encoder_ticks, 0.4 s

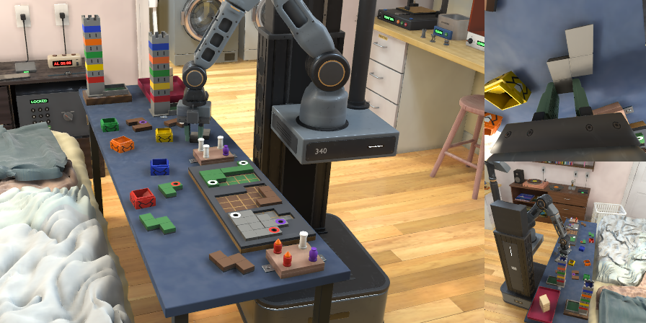R joints 100 30 121 0 29 -82, -9 -377 21, 0 -1 -100, 30 95 -1, 26. Torso joints 359. Base. Camera 1619 -698 707, -87 25 -42, 26 96 3
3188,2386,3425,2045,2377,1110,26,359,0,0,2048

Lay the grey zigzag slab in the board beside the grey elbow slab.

3164,2305,3438,2046,2446,1095,16,358,0,0,2048
